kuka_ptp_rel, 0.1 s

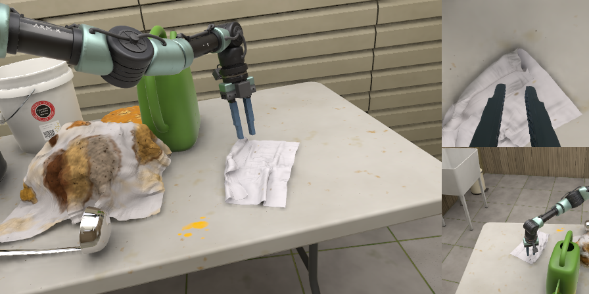R joints -142 -60 125 43 37 -93 121, 565 -223 48, -8 -15 -99, 82 -57 2, 24. Torso joints 571. Camera -149 -588 444, 75 47 -47, 47 -87 -12

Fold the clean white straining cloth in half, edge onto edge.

PTP_REL {A1 0.38, A2 -0.17, A3 -0.01, A4 0.98, A5 0.11, A6 -0.85, A7 0.20}
